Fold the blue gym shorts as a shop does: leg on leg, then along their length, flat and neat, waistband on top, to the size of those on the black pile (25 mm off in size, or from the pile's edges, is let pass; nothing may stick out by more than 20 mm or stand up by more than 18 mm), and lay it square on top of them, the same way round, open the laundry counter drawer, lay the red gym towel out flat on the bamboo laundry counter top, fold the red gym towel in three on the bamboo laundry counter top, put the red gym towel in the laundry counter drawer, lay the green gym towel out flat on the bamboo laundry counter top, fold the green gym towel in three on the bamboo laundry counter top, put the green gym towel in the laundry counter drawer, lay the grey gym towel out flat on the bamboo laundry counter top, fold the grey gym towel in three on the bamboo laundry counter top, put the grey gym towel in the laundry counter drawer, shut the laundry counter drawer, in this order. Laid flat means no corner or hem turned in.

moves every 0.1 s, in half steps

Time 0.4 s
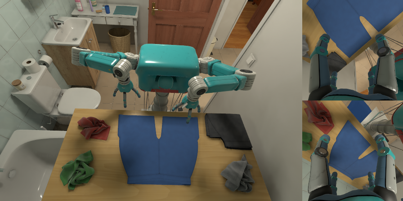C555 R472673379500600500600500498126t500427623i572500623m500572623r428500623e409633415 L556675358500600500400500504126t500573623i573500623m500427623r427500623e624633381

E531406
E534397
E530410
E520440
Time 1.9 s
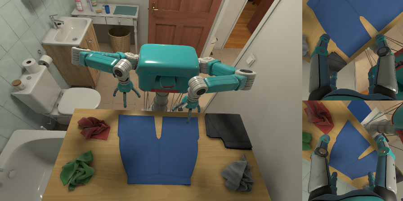C555 R472673379500600500600500498126t500427623i572500623m500572623r428500623e409633415 L556675358500600500400500504126t500573623i573500623m500427623r427500623e624633381

E628493
E635493
E626493
E604495
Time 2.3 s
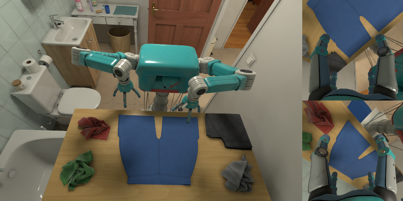C555 R472673379500600500600500498126t500427623i572500623m500572623r428500623e409633415 L556675358500600500400500504126t500573623i573500623m500427623r427500623e624633381

E570496
hold
hold
hold
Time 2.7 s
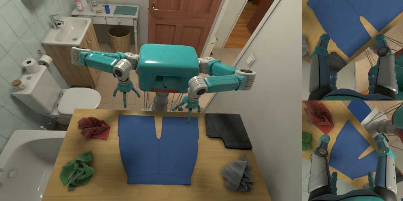C555 R472673379500600500600500498126t500427623i572500623m500572623r428500623e409633415 L556675358500600500400500504126t500573623i573500623m500427623r427500623e624633381

hold
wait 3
E493501
E476502
E451503
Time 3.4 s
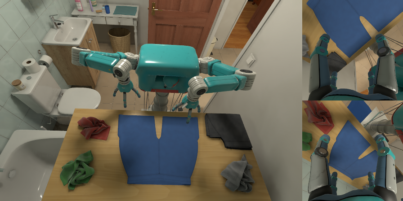C555 R472673379500600500600500498126t500427623i572500623m500572623r428500623e409633415 L556675358500600500400500504126t500573623i573500623m500427623r427500623e624633381

E422504
E395505
E371507
E353508
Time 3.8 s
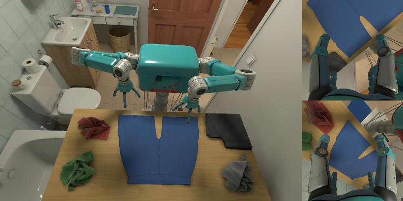C555 R472673379500600500600500498126t500427623i572500623m500572623r428500623e409633415 L556675358500600500400500504126t500573623i573500623m500427623r427500623e624633381

E340509
E334509
E333509
E340508
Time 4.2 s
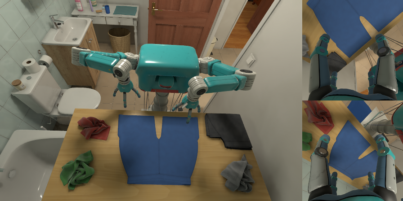C555 R472673379500600500600500498126t500427623i572500623m500572623r428500623e409633415 L556675358500600500400500504126t500573623i573500623m500427623r427500623e624633381

E353508
E372507
E396505
E425504
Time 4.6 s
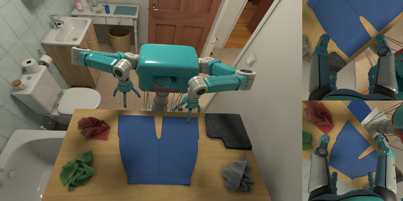C555 R472673379500600500600500498126t500427623i572500623m500572623r428500623e409633415 L556675358500600500400500504126t500573623i573500623m500427623r427500623e624633381

E455502
hold
hold
hold
